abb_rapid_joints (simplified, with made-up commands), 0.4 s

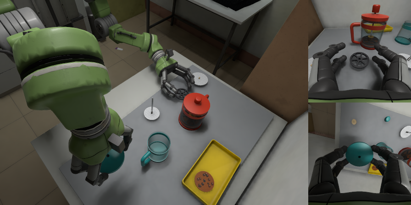R joints 3 59 44 14 70 -159 -38, 671 -231 215, 0 0 -100, -26 97 0, 54, tips 19 -35 146, 18 35 147, -18 35 146, -18 -36 146. L joints 1 -34 43 97 31 -37 78, 595 159 64, 95 -18 -24, -18 -98 0, 69, tips 18 43 147, 18 -42 146, -18 -43 147, -18 43 146. Torso joints 689. Base. Camera 825 -265 600, -39 44 -81, 71 70 4
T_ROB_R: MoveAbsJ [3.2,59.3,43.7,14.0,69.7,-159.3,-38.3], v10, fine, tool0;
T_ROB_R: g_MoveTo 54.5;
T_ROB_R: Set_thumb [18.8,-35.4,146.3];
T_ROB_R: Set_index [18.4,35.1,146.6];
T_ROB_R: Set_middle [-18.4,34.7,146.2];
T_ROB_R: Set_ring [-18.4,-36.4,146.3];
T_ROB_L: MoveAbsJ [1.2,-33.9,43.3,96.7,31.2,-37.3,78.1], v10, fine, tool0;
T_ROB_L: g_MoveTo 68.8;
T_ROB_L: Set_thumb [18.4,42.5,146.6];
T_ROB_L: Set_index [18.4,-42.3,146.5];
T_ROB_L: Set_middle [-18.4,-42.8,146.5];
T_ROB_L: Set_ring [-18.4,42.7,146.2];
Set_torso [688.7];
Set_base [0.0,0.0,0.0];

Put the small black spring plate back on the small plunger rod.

T_ROB_R: MoveAbsJ [3.2,59.2,43.8,13.9,69.7,-159.3,-38.2], v10, fine, tool0;
T_ROB_R: g_MoveTo 39.5;
T_ROB_R: Set_thumb [18.8,-27.8,145.2];
T_ROB_R: Set_index [16.4,23.1,144.4];
T_ROB_R: Set_middle [-20.4,23.8,144.3];
T_ROB_R: Set_ring [-20.4,-23.4,144.3];
T_ROB_L: MoveAbsJ [1.1,-32.8,41.9,95.2,31.6,-35.3,76.4], v40, fine, tool0;
T_ROB_L: g_MoveTo 68.4;
T_ROB_L: Set_thumb [18.4,42.3,146.6];
T_ROB_L: Set_index [18.4,-41.9,146.4];
T_ROB_L: Set_middle [-18.4,-42.4,146.5];
T_ROB_L: Set_ring [-18.4,42.3,146.2];
Set_base [0.1,0.0,0.0];
